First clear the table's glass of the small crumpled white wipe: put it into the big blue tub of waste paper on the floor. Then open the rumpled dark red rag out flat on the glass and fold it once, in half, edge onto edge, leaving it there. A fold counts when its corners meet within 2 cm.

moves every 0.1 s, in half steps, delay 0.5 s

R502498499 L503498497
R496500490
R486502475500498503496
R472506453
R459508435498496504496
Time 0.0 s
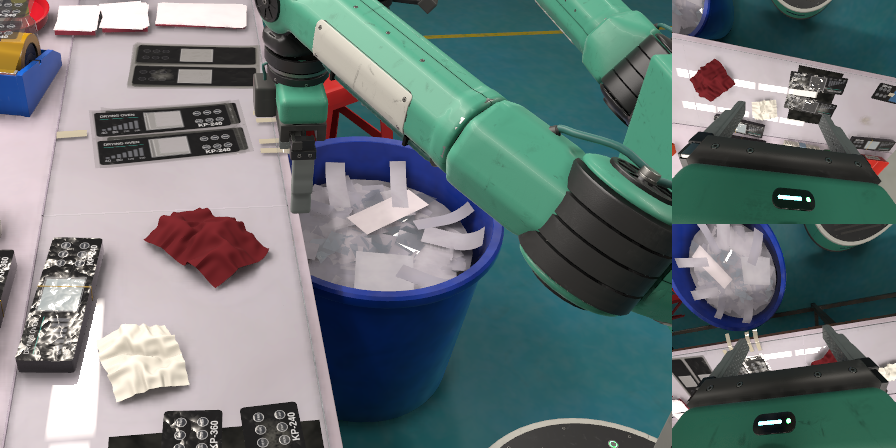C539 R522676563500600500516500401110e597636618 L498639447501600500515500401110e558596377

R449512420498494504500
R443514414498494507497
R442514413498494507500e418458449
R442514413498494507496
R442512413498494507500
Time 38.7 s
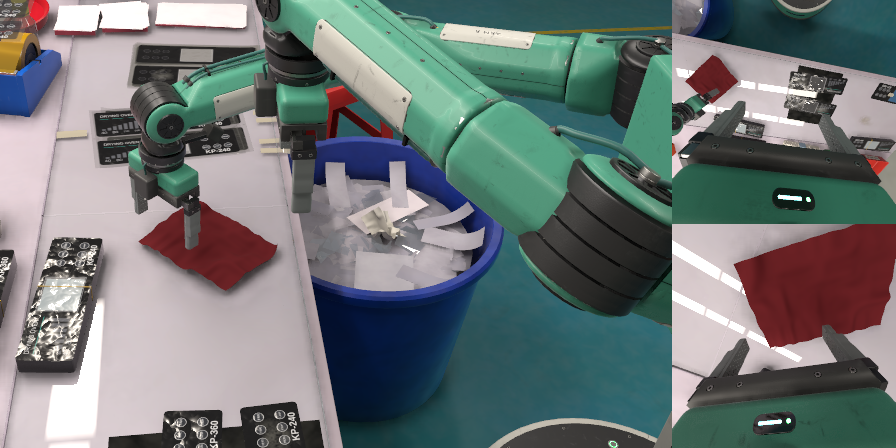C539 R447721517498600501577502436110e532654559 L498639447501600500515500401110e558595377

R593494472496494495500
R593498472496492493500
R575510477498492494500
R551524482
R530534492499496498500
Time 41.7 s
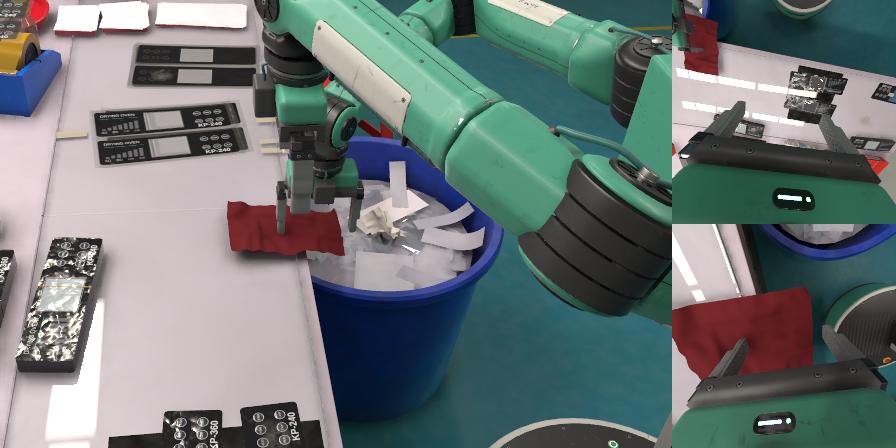C539 R508729531494600498599507515110e569653605 L498639447501600500515500401110e558596377

R493518498496500538500
R493516498495500537500
R490514498495500537500
R487512498495500537500
R487510498495500537500
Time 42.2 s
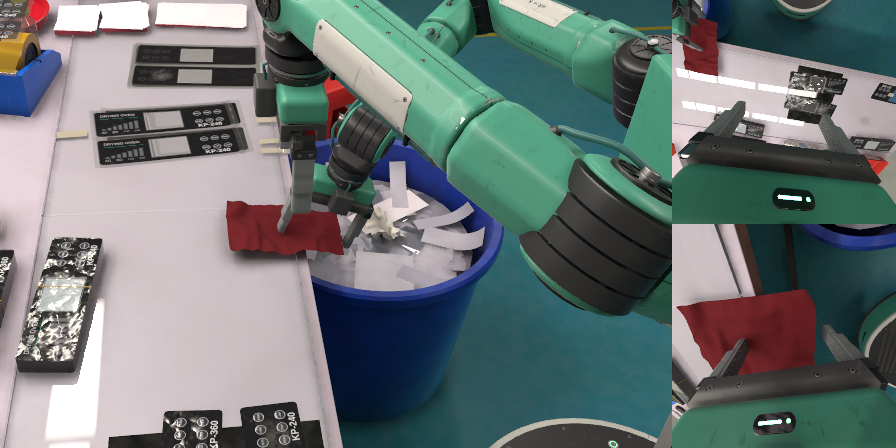C539 R506734530461592493591540514110e578656610 L498639447501600500515500401110e558596377

R487506498496500535493
R486498496498500528500
R488492495497500521485
R486482496496500517500
R489478496498500513476
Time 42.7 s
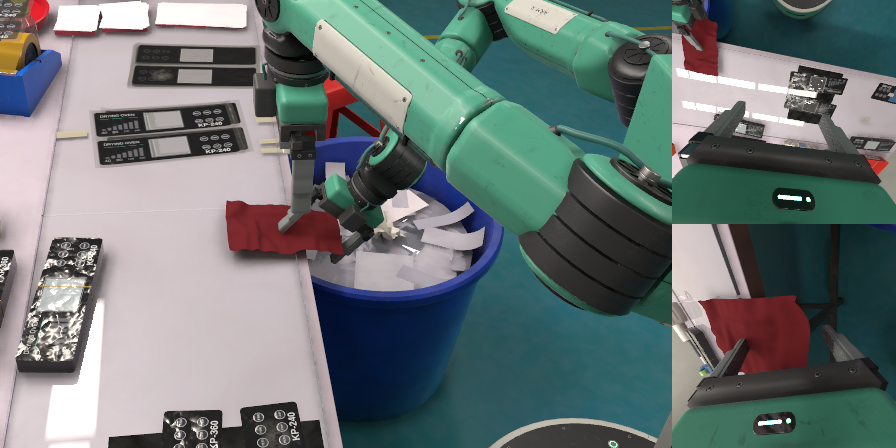C539 R504738530433573489572568511110e583660612 L498639447501600500515500401110e558596377

R496466498499500508500
R508460501500500503477
R515460502
R518464500500500500474
R516472500
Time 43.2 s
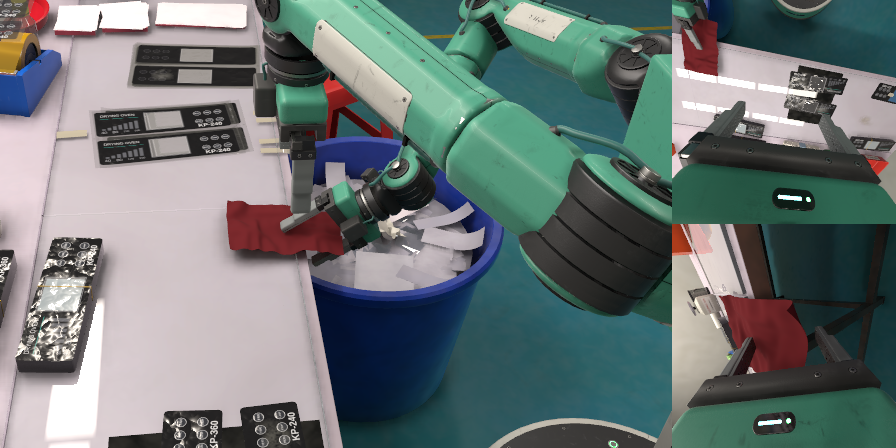C539 R500736529418556487556583508079e584664611 L498639447501600500515500401110e558596377

R513478499500500500476
R508484501
R504488499
R502492499
hold
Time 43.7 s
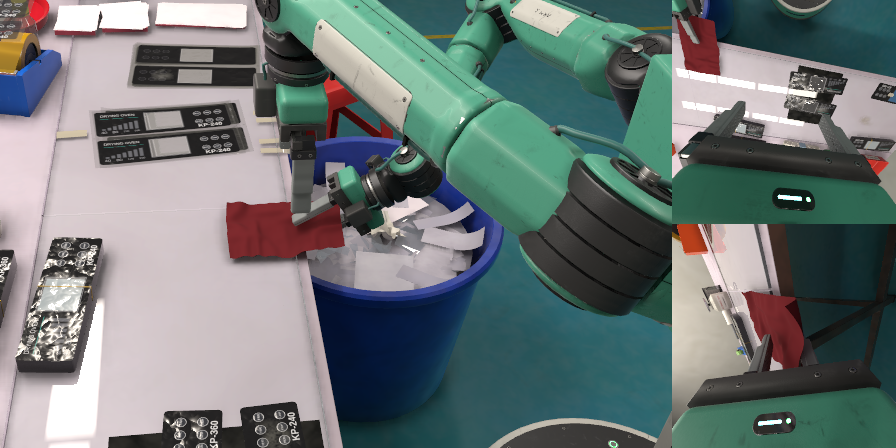C539 R502727530417555487554584508019e587660614 L498639447501600500515500401110e558596377

hold
hold
R501492492500506497500
R497484484501514492500e466504485
R492476475500522484500
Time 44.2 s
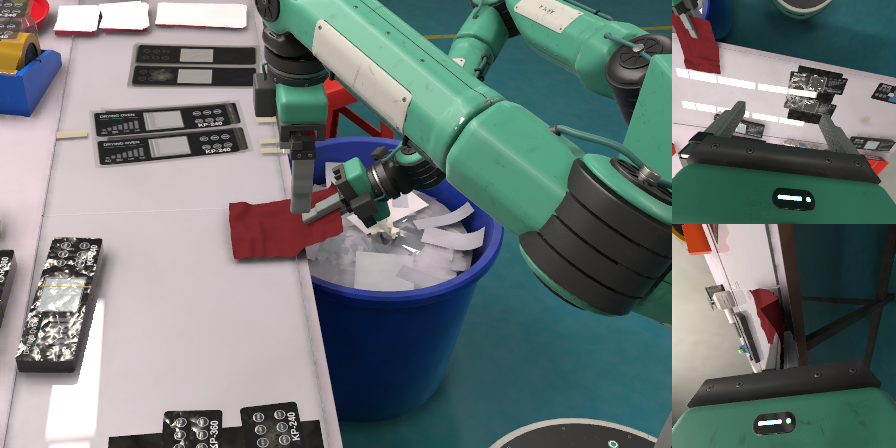C539 R503724530417555487554584508002e588658614 L498639447501600500515500401110e558596377

R488470468500528482500
R487470467500532479500
R487472467500532479500
R486474469497530479500
R486478472493530480500
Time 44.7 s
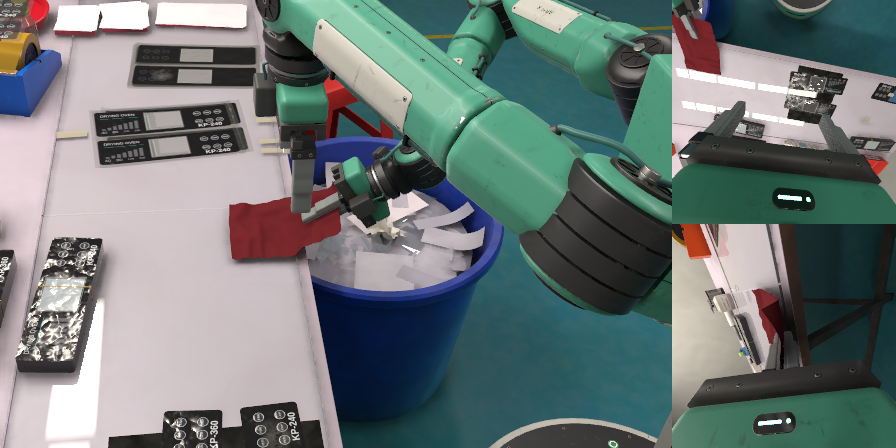C539 R502722528419558492558581504002e582659612 L498639447501600500515500401110e558596377

R483482475490530480500
R480484475489530478500
R479486476489530478500
R479486476490530480500
R480486477490528480500e457494458
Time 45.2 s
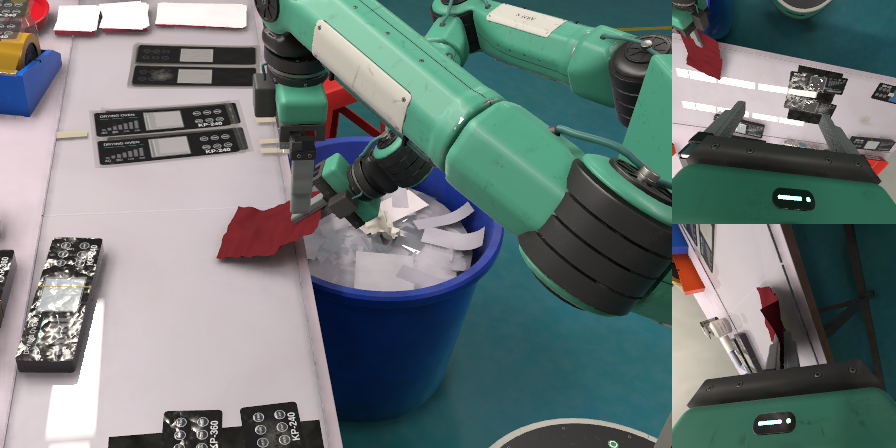C539 R498716520432573512571569486002e564663600 L498639447501600500515500401110e558595377

R480486477489528478500e460494458
R479486479489528478500
R479488479489528478500
R479488482486528481500
R481490485481526482500
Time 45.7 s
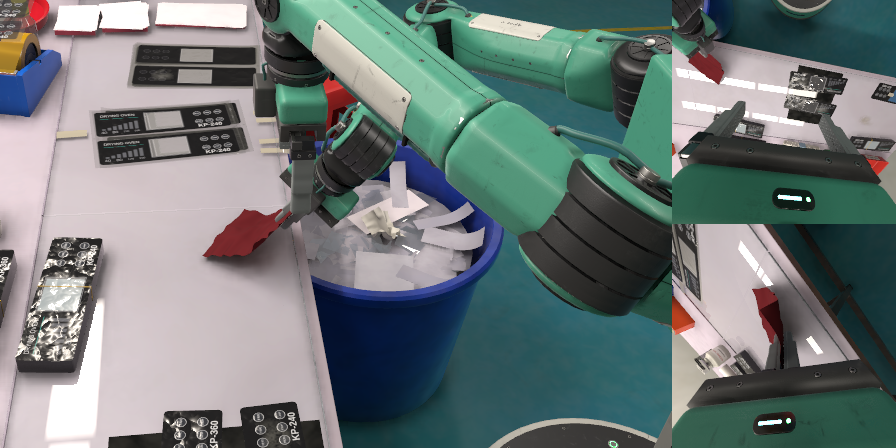C539 R492712514453586521576552460002e552663589 L498639447501600500515500401110e558595377

R482492489477522483500
R481492490476522484500
R479492492476522484500
R479494492476522484500
R481494493474522483500
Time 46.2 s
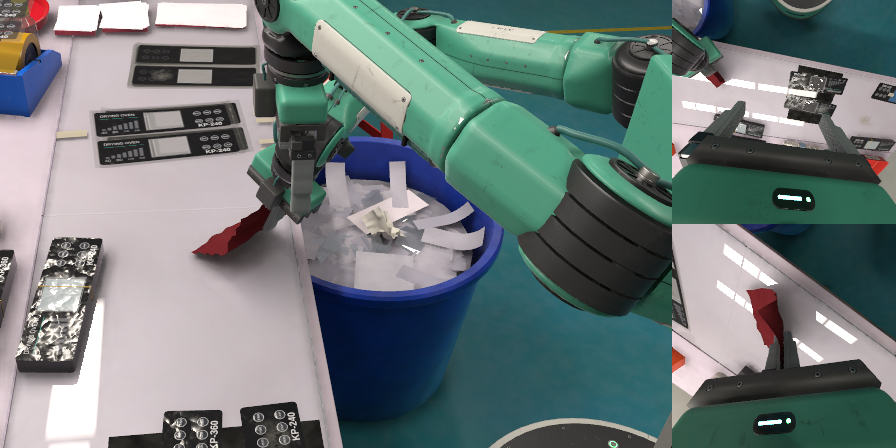C539 R486709509476595520570531436002e545663580 L498639447501600500515500401110e558595377

R481494493474522483500
R480494496476522484500
R480496496476522484500
R483496499476522484500
R483498502473520484500
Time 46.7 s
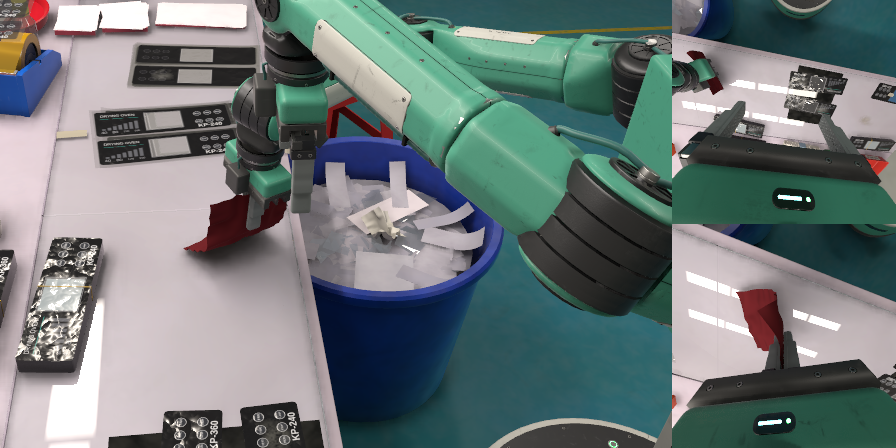C539 R481708507494600501558504419002e544665577 L498639447501600500515500401110e558595377

R486498502470516487500
R489498502468512491500
R489498502466510492500
R490498504464510492500
R490500504464512492500
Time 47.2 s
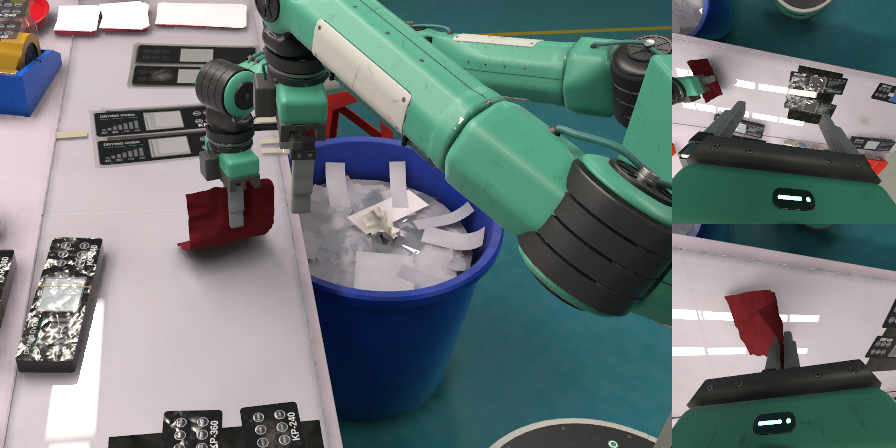C539 R475707506508597478539476411002e544668576 L498639447501600500515500401110e558595377

R491500505465512491500e511522504
R491500505465510491500e508520501
R491500505466510492500
R491502505466510492500
R491500505466510492500
